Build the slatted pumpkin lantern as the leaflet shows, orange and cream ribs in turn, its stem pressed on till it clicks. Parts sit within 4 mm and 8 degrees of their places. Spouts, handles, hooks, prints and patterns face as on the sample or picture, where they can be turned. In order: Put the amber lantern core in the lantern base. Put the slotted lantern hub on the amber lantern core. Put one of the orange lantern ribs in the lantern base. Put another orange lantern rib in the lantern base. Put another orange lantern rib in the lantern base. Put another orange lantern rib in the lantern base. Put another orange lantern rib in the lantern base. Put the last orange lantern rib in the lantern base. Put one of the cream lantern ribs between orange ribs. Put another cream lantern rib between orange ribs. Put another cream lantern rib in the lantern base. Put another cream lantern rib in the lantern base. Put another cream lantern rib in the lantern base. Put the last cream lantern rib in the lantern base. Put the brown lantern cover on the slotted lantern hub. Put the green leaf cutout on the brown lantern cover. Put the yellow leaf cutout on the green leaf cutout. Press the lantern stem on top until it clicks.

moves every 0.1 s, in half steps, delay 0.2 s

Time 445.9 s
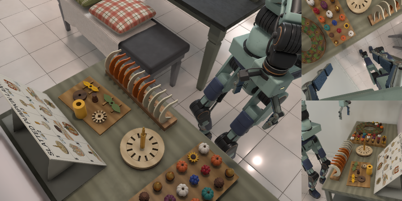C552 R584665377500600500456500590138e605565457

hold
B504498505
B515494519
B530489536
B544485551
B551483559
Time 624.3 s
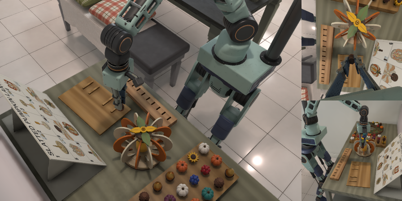C552 R482687394500600500460500409018e534580453

R566470427500504500500
R559480433498504499500
R543494452498504499500
R523510475
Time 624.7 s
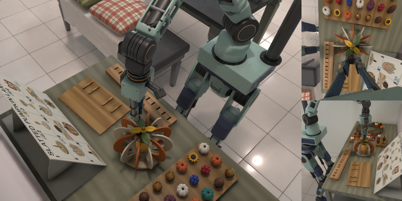C552 R497679378499600500457500410018e541577447

R508514493
R501510498
hold
hold
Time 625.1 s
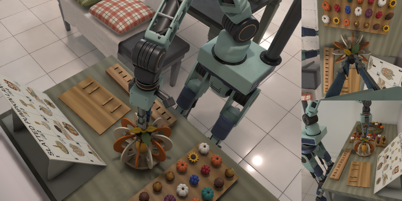C552 R501681373500600500456499410018e543577443

hold
R500506500
R498514499
R498518499
R499518502
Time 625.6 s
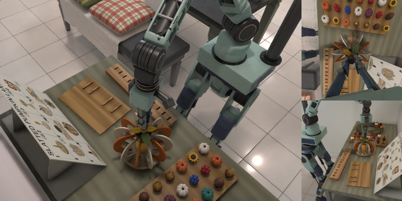C552 R501682373500600499456499410018e542577443

R500518500
R500518500
R500524500
R500534500501500498500
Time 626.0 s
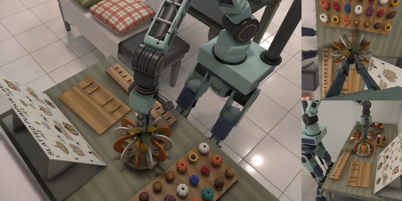C552 R501685373500600499456499410018e541578442

R500542500
R501548498
hold
R501548498
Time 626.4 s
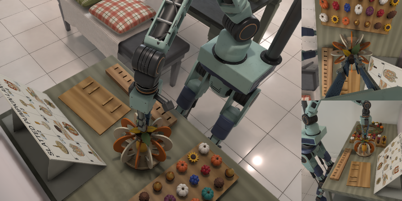C552 R501685373499600499456499410019e540579442

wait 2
R501534498
R501522498
R501510498
R501502498
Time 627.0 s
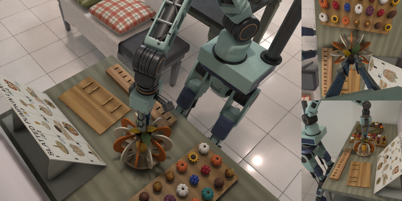C552 R501685373499600499456499410019e541579442

R501496498
R501494498
hold
hold
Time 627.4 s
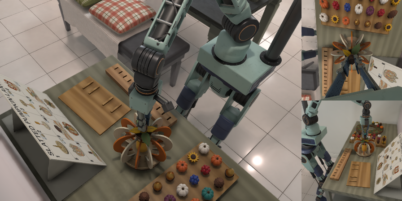C552 R501685373500600500456500410019e541579442

R501494498500500500520
hold
hold
R499500502
hold
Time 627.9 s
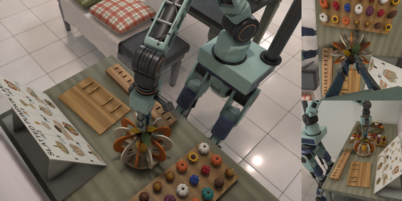C552 R501685372499600500456499410025e541578442

hold
hold
hold
R500482500
R501460503
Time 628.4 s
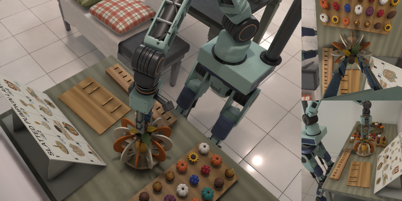C552 R501685373500600500456500410039e541578442

R505432507
R514416513
R529414527
R542426542
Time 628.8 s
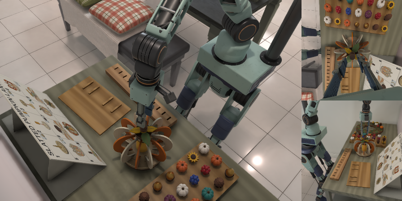C552 R502674374499600500456499410039e544576444

R544448548
R540468541
R527486526
R515494514
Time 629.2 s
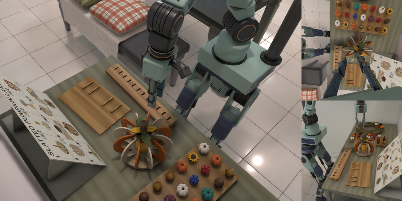C552 R510659382499600499456499410039e557568452

R505498507
hold
hold
hold
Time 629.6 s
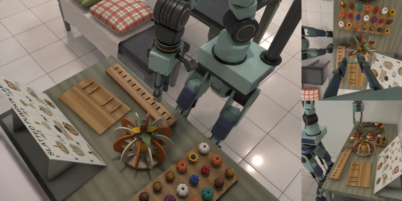C552 R513658385499600500456499410039e563565454

hold
hold
hold
hold
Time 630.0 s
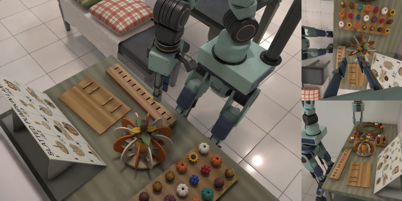C552 R513658385500600500456500410039e563565454

hold
hold
hold
hold
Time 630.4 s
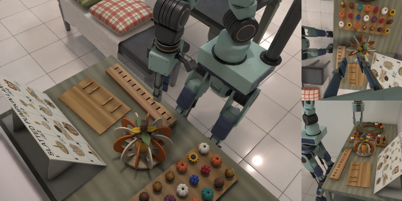C552 R513658385500600500456500410039e563565454

done
